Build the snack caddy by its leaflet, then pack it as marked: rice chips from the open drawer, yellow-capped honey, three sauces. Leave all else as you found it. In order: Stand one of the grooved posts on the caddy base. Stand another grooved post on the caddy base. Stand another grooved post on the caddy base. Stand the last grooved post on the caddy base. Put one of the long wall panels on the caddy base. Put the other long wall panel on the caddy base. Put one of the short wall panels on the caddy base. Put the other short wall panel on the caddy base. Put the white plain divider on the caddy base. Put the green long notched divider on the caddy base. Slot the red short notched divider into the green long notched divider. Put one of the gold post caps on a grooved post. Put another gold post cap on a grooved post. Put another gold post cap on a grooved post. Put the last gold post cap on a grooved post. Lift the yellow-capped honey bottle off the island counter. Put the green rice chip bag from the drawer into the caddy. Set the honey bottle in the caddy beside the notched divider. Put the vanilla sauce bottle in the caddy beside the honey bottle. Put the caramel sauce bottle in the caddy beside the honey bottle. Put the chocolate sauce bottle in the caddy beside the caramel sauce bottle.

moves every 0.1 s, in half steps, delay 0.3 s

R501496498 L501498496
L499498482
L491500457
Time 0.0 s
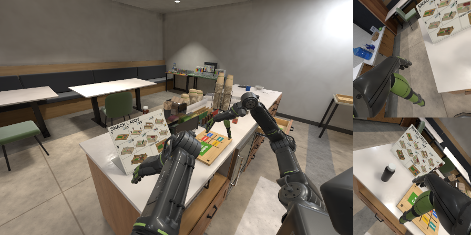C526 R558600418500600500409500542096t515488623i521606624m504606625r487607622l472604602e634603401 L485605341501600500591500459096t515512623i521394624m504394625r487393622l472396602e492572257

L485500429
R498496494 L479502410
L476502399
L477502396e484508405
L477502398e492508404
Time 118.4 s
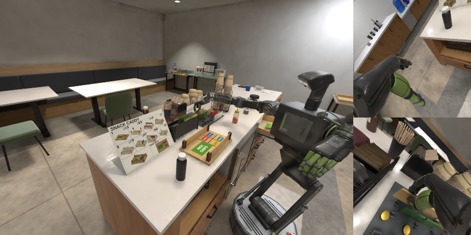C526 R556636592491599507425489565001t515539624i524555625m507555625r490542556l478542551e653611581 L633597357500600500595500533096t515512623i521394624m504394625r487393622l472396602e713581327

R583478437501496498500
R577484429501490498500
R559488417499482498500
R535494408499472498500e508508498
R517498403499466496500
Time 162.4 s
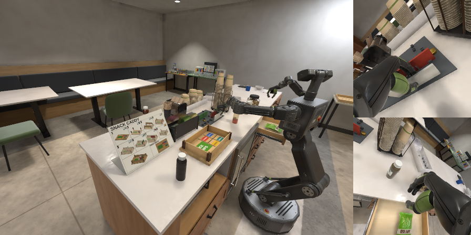C526 R756609637500600500446500584021t515529624i524565625m507565625r490541566l479540559e832603617 L619657619492599506576510436012t515467625i524440625m507440626r490460566l479461559e628603525

Lt500499499i500506500m500502499
Lt501493498i499503499m499504498
Lt501486495i498504497m499506496r500500498l500500498
Lt502480493i498505497m499508496r500500497l501500497
Li498507497
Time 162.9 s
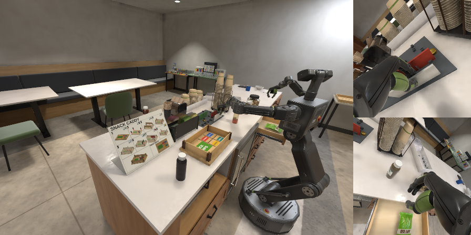C526 R756609637500600500446500584021t515529624i524565625m507565625r490541566l479540559e832603617 L619657619492599506576510436003t515464625i524446626m507446626r490460566l479461559e628603525

Lr500500497l501499497
Lr500500497
Li499508497l500500498
Lr500500497l500500498
hold
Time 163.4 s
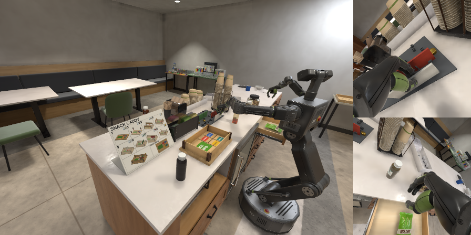C526 R756609637500600500446500584021t515529624i524565625m507565625r490541566l479540559e832603617 L619657619492599506576510436001t515461625i523445626m506446626r490460562l479460556e628603525

L499496498r500499497l500499498
L499492498
L499476498
L501452496r500499498l500499499
L498424494501498502500e498462499
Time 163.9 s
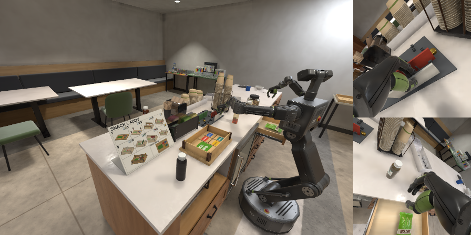C526 R756609637500600500446500584021t515529624i524565625m507565625r490541566l479540559e832603617 L619656620492599506576510436001t515461625i524445625m506446626r490459558l479460552e628603525

L498402494e499448498
L491400478500492500500r499499499l500499499
L479416450500482500500
L467436426500474500500
L458456408500468500500
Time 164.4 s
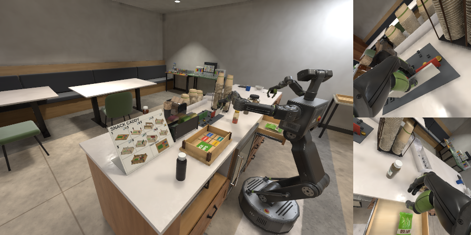C526 R756609637500600500446500584021t515529624i524565625m507565625r490541566l479540559e832604617 L618637618491599506578511439001t515461625i524445625m506446626r490458556l478458551e627593523

L455468401500464500500
L455474401500464500500e485490442
L455480401500464500500e487488437
L455486399500462500500
L455492399498462499500
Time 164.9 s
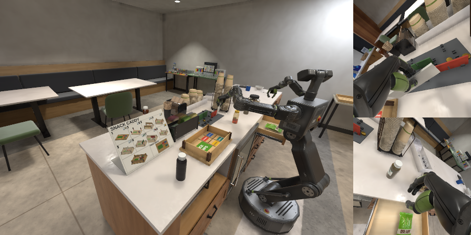C526 R755609637500600500446500584021t515529624i524565625m507565625r490541566l479540559e832603616 L608625594490599505593511464001t515461625i524445625m506446626r490458556l478458551e622589508

L453494399499462498500
L453496399500462500500
L455498399498464501500
L455498399498464501500
L455498401500462500500e504504444
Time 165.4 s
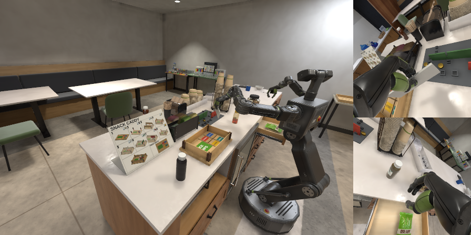C526 R755609637500600500446500584021t515529624i524565625m507565625r490541566l479540559e832604617 L595623567490599501599510499001t515461625i524445625m506446626r490458556l478458551e620589490

L455498401500462500500e507502446
L457498400500462500500e508506445
L457500398498462501500e510510449
L455500401498464501500e511508453
L455506401500464500500
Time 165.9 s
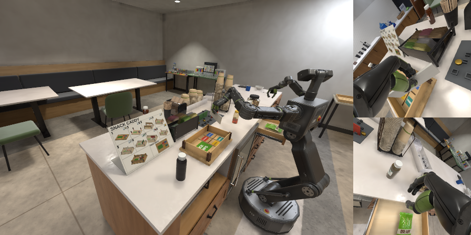C526 R755609637500600500446500584021t515529624i524565625m507565625r490541566l479540559e832603617 L583623539490599498594510533001t515461625i524445625m506446626r490458556l478458551e621591474

L456510403500464500500
L458514402500464500500
L458514402499462502500
L461524412499466502500
L467542426500474500500
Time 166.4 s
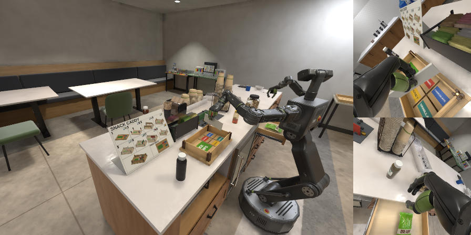C526 R755609637500600500446500584021t515529624i524565625m507565625r490541566l479540559e832603616 L571626512492600495577510563001t515461625i524445625m506446626r490458556l478458551e624594462

L479556450500482500500t501483494r500499500
L493566477
L500564494
L504556499
L504542501
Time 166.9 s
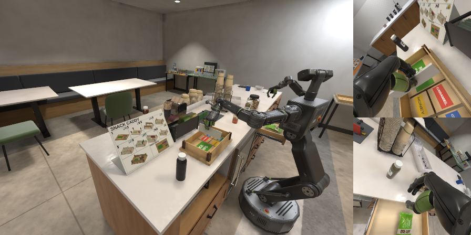C526 R755609637500600500446500584021t515529624i524565625m507565625r490541566l479540559e832603617 L563641495493599493562510578001t515461625i524445625m506445626r490457556l478458551e627596457

L502526501
L502512499500498500500
hold
hold
hold
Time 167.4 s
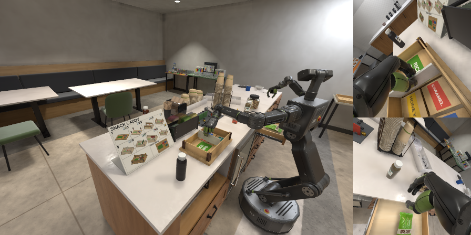C526 R755609637500600500446500584021t515529624i524565625m507565625r490541566l479540559e832603617 L563650495493599492561510579001t515461625i524445625m506445626r490457556l478458551e626598457

hold
hold
L505496503
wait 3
L501506498497504490500
L499512498496508480500
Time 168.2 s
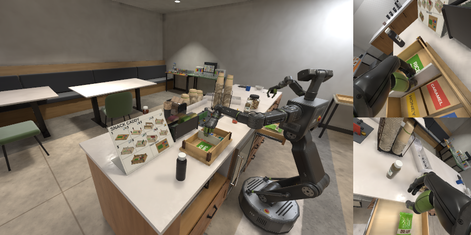C526 R755609637500600500446500584021t515529624i524565625m507565625r490541566l479540559e832603617 L563650495493599492561510579001t515461625i524445625m506445626r490457556l478458551e626598457

L499512498495506483500
L502508499
L504506499499500498500
L502506499
L500506500
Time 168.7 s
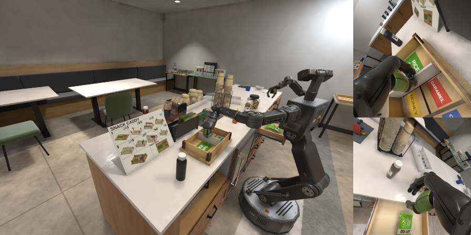C526 R755609637500600500446500584021t515529624i524565625m507565625r490541566l479540559e832603617 L563653495503599489565506576001t515461625i524445625m506445626r490457556l478458551e625598460

L501506502
L501504502501500504500
L502502501504500505500
L504502499504500505500
L505504496504500505500
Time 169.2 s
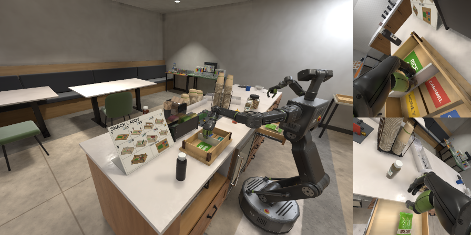C526 R755609637500600500446500584021t515529624i524565625m507565625r490541566l479540559e832603617 L562655496502600490565506576001t515461625i524445625m506445626r490457556l478458551e625598460

L505506496
L504506499
L504502499
hold
Lt500484494i498509497
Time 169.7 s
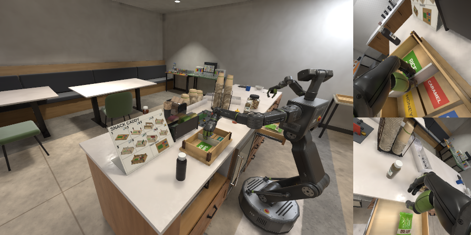C526 R755609637500600500446500584021t515529624i524565625m507565625r490541566l479540559e832603616 L563657495499600492564506576001t515461625i524445625m506445626r490457556l478458551e626598458

hold
Lt500488496i498507498m500506497
Lt500496499i499502499m500502499
Lt500501500i500499500m500499500
L502500499t500503500i500497500m500497500
L502498499t500505500i500495500m500495500
L501488498t500510499i501488499m500489499r500502504l501502503
L503474497t501508499i500492499m500492499r500501504l501503505
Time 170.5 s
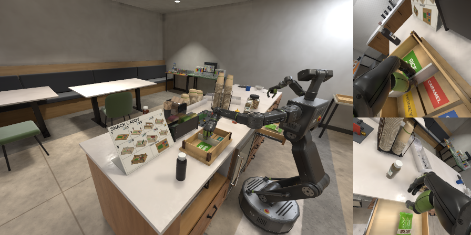C526 R755609637500600500446500584021t515529624i524565625m507565625r490541566l479540559e832603617 L563657495499600492564506576005t514463625i524443626m506444626r490457556l478458551e626598458

L504454499t501505500i500496500r500502507l500501503
L503436503r500500504l500501505
L505424524500508500500m500501500r500500504
L509426550500518500500t500499500r500500502l501501504
Re501500502 L512450576501528502500r500500502e490486528
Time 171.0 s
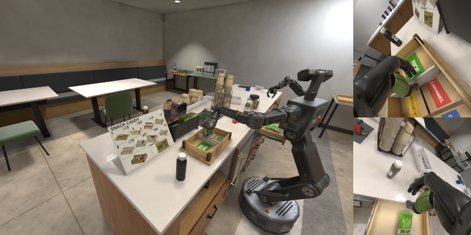C526 R755609637500600500446500584021t515529624i524565625m507565625r490541566l479540559e832603617 L563646496499600492565506576023t515472625i524435626m507435625r490459563l478460556e626597458

L515476590501534502500
L514488596502536501500r500501501
L515494598502538501500r500501501
L515494598502538501500
L514492596501538502500
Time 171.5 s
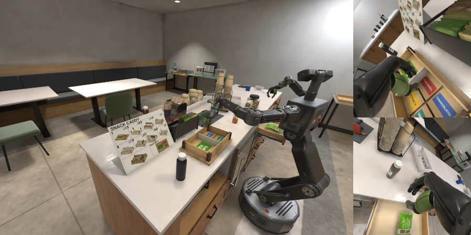C526 R755609637500600500446500584021t515529624i524565625m507565625r490541566l479540559e832603617 L566637519497600494584506554021t515471625i524435626m507436625r490459565l479461559e623595466

L514492596501536502500
L515492598502536501500
L515492598502538501500
L516492595502538501500e495490552
L516492593502536501500
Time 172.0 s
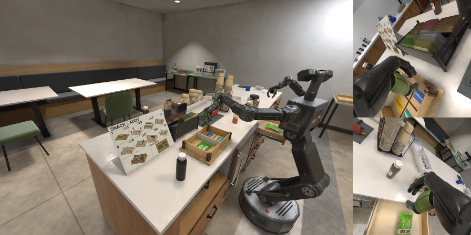C526 R755609637500600500446500584021t515529624i524565625m507565625r490541566l479540559e832603617 L568636543494600496597507525021t515471625i524435626m507436625r490460566l479461559e620594479

L514492596502536501500
L514492596502538501500
L514492596502538501500
L514492596502538501500
L514492596502536501500
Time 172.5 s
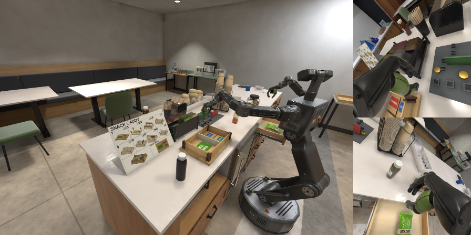C526 R755609637500600500446500584021t515529624i524565625m507565625r490541566l479540559e832603616 L572634573492600500599508486021t515471625i524435626m507436625r490460566l479461559e619592493

L514492594503536503500e511492565
L514492594503538503500
L512492595502538501500
L513498592502536501500
L510522574501528502500
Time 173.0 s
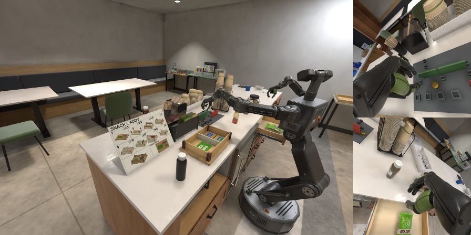C526 R755609637500600500446500584021t515529624i524565625m507565625r490541566l479540559e832604617 L575633600492600504587509452021t515471625i524435626m507436625r490460566l479461559e622592511

L507546550501520502500
L503556524502510501500
L501552504
L501536496502500499500
L501522496
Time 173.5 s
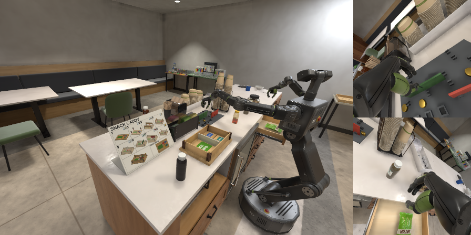C526 R756609637500600500446500584021t515529624i524565625m507565625r490541566l479540559e832604617 L577642616492599506576511436021t515471625i524435626m507436625r490460566l479461559e627597525

L499508496
hold
hold
hold
hold
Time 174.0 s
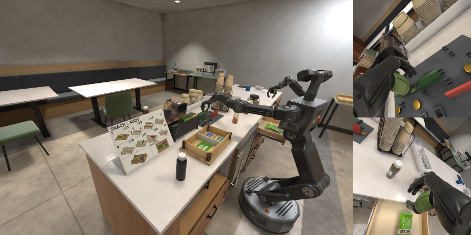C526 R756609637500600500446500584021t515529624i524565625m507565625r490541566l479540559e832603617 L577647616492599507576511436021t515471625i524435626m507436625r490460566l479461559e627600525

hold
L501498496
hold
L499498496
hold
L501498498
hold
L501508498
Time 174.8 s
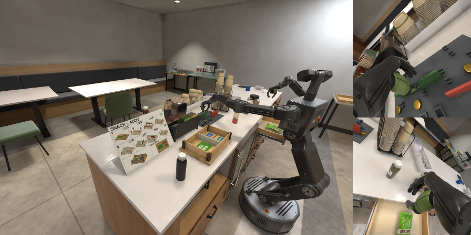C526 R755609637500600500446500584021t515529624i524565625m507565625r490541566l479540559e832604617 L576647615492599507576511436021t515471625i524435626m507436625r490460566l479461559e627600525

L501526496
L499536498
L499534498
L501526498
L501518498e503502510
L501508498e504498505
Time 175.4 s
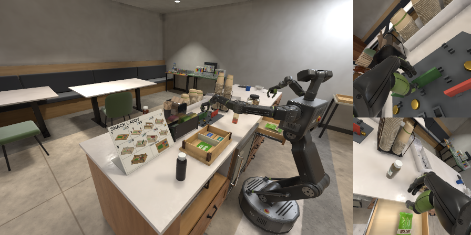C526 R755609637500600500446500584021t515529624i524565625m507565625r490541566l479540559e832604617 L576654615492599507576511436021t515471625i524435626m507436625r490460566l479461559e628603525

hold
L501500498
hold
hold
Lt500495500i500505500m500505500
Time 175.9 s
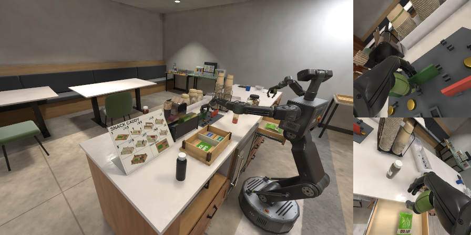C526 R756609637500600500446500584021t515529624i524565625m507565625r490541566l479540559e833603616 L576656615492599507576511436021t515471625i524435626m507436625r490460566l479461559e628603525

hold
Lt500495500i500506500m500505500
Lt500495500i500506500m500505500
Lt500495500i500506500m500505500
Lt500495500i500506500m500505500
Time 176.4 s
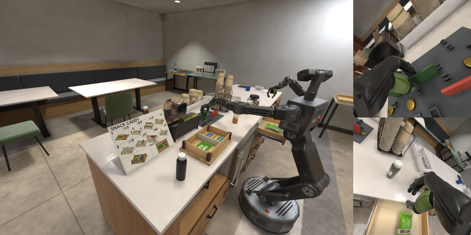C526 R756609637500600500446500584021t515529624i524565625m507565625r490541566l479540559e833603616 L576657615492599507576511436012t515467625i524440626m507440625r490460566l479461559e628604526

Lt500495500i500506500m500505500
Lt500498499i500502499m500501500
Lt500492497i499504498m499503498r500500499
Lt501485494i498507496m499505496r500500497l500500498
Lt502481493m499506497l501500497
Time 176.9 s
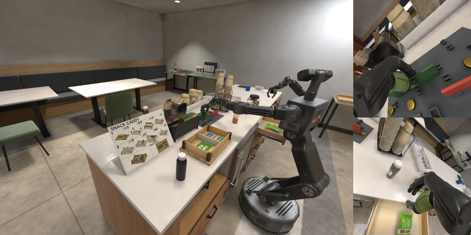C526 R756609637500600500446500584021t515529624i524565625m507565625r490541566l479540559e832603616 L576656615492599507576511436003t515464625i524446627m507445626r490460566l479461559e628603526

Lm500507497r500500497
Lt503482494i498508497m500508497r500500497l501499497
Lt503483494
Li497510496m499509496r500500497l500500498
Lr500499497l500500498
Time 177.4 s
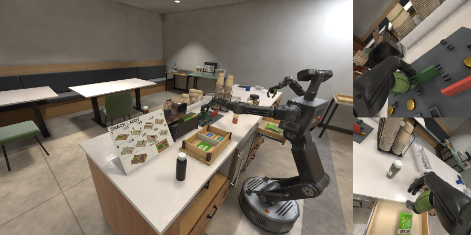C526 R755609637500600500446500584021t515529624i524565625m507565625r490541566l479540559e832603616 L576657615492599507576511436001t515461624i524446626m507445625r490460562l479461556e628604526

hold
hold
L501494498r500499498l500499498
L501490498
L501476498
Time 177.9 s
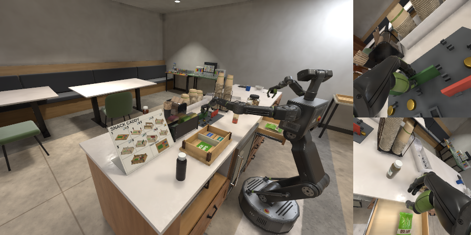C526 R755609637500600500446500584021t515529624i524565625m507565625r490541566l479540559e832603616 L576657615492599507576511436001t515462624i523446626m507445625r490459558l479460553e628603526

L501454498r500499499l500499499
L501428496
L503406495
L509402481500506500500
L520412454500516500500
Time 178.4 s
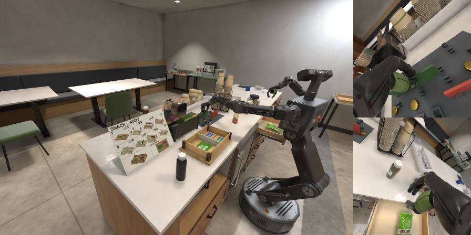C526 R755609637500600500446500584021t515529624i524565625m507565625r490541566l479540559e833603616 L576645615492599507576511436001t515462624i523446626m507445625r490458556l478458551e627600525

L527432431500526500500e469472413
L533454417500534500500
L535468410499536498500
L537470409499536498500
L538470411499536498500
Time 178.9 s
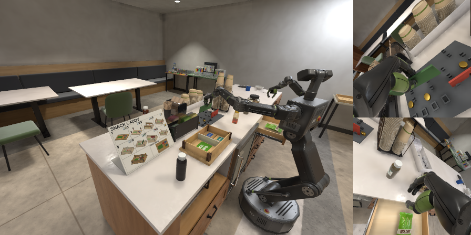C526 R756609637500600500446500584021t515529624i524565625m507565625r490541566l479540559e833603616 L582627603492599509564511424001t515462624i523446626m507445625r490458556l478458551e621592507

L540470413498538499500
L540470413498538499500
L540470411499538498500
L535474410499536498500
L527480410499536498500
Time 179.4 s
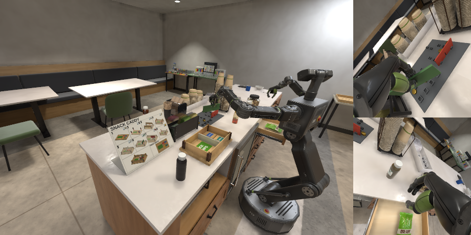C526 R755609637500600500446500584021t515529624i524565625m507565625r490541566l479540559e832603616 L593618576496599510531511406001t515462624i523446626m506445625r490458556l478458551e620593481

L514490410499538498500
L497504409499538498500
L485514408499536498500
L478520408499536498500
L474522408499538498500
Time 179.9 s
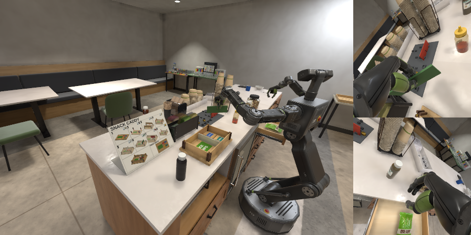C526 R755609637500600500446500584021t515529624i524565625m507565625r490541566l479540559e832603616 L598616555499599511501511401001t515462624i523446626m507445625r490458556l478458551e625595461

L474522408499538498500
L475522409499536498500
L475522409500536500500
L475522409500536500500
L475522409500536500500
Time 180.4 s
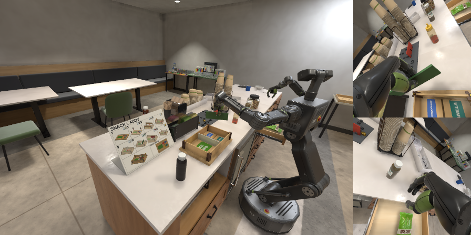C526 R755609637500600500446500584021t515529624i524565625m507565625r490541566l479540559e832603616 L590623527504599511464512407001t515462624i523446626m507445625r490458556l478458551e629596453

L479532418498532501500
L485550436498526501500
L490564459498518499500
L497568482
L501562496
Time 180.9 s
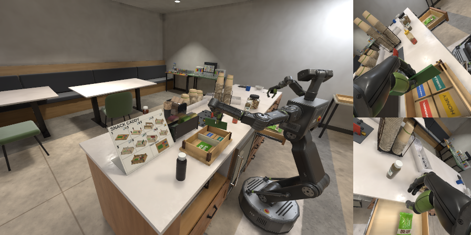C526 R755609637500600500446500584021t515529624i524565625m507565625r490541566l479540559e832603616 L585632507506599510441512420001t515462624i523446626m507445625r490458556l478458551e629596453

L504552499
L504540501
L504526501
L504512499t503484494i499509497m499509495r499499499
hold
